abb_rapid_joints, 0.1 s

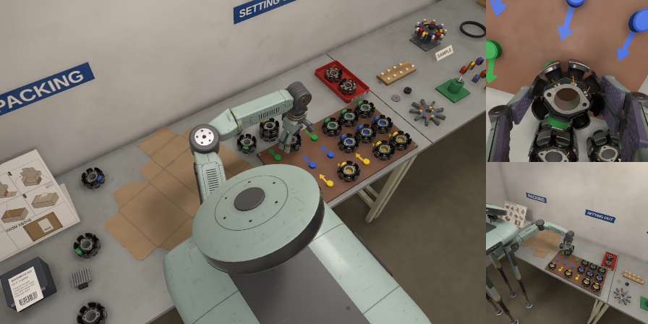R joints 12 104 89 85 75 93 64, 542 -468 74, -1 1 -100, -31 95 1, 81. Torso joints 566. Base. Camera -119 190 1225, 48 -31 -82, -55 -83 0
MoveAbsJ [12.2,104.4,88.6,85.2,75.3,92.8,63.9], vmax, fine, tool0;
g_MoveTo 81.1;
Set_torso [565.8];
Set_base [0.0,0.0,0.0];

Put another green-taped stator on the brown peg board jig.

MoveAbsJ [15.9,103.4,90.0,82.8,77.0,91.6,64.1], vmax, fine, tool0;
g_MoveTo 72.1;
Set_base [0.0,-0.2,0.0];
